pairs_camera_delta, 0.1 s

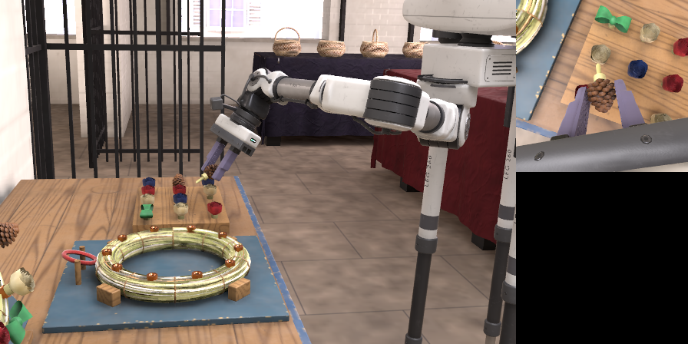R -102 -2 1384, -53 85 4, -62 -42 66, 31. Base. Camera 482, 2 -97 -26

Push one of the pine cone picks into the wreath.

position x=-2 y=+4 z=-20 rotation rx=+6.8 ry=-3.0 rz=-5.7 grip=-2 | base forward=+0 left=+0 turn_left=+0.0
